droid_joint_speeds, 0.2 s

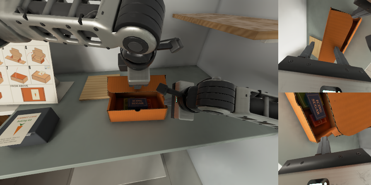R joints 70 43 -74 133 42 -82 -8, 432 -73 87, 63 26 -73, 76 -2 65, 0. L joints 112 21 -89 118 74 -99 14, 428 46 204, 63 10 -77, -76 -12 -64, 66. Torso joints 340. Base. Head 6 40. Camera 123 9 388, 76 7 -64, 10 -100 0

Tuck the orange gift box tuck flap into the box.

[0.00, 0.01, 0.01, -0.02, 0.04, 0.03, -0.03, 1.00, -0.14, -0.04, -0.12, 0.21, -0.16, 0.01, 0.27, 0.40, -0.001, 0.000, 0.000, 0.00, 0.00, 0.00]
